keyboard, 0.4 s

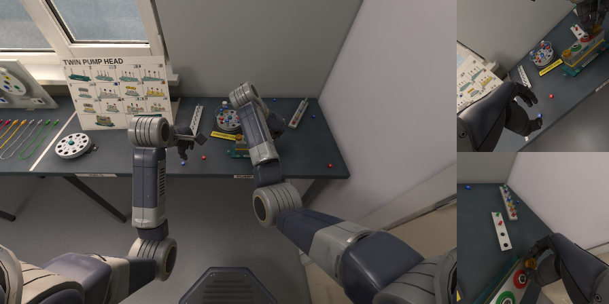R 155 534 495, 1 100 2, 98 -1 22, 17, tips 14 30 124, 24 60 125, 6 65 126, -10 43 56, -22 41 51. L -140 503 394, -1 100 -1, -14 -1 -99, 31, tips 15 -24 124, 24 -70 125, 6 -70 125, -10 -40 66, -22 -39 59. Base. Head 0 52. Camera 636, 0 79 61, 100 0 0

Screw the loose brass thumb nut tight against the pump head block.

R> d1 f1 s3 k1 q14 z3 thumb -3 -11 2 index 1 6 1 middle 0 10 3
